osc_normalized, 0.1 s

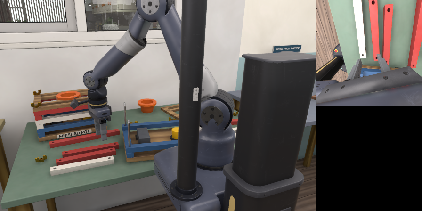R 335 328 115, 0 0 -100, 97 23 0, 47. Base. Camera -546 417 549, 88 -33 -34, -35 -94 0

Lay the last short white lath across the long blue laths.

[-0.049, 0.126, -0.021, 0.000, 0.000, -0.098, 0.15, 0.000, 0.000, 0.000]
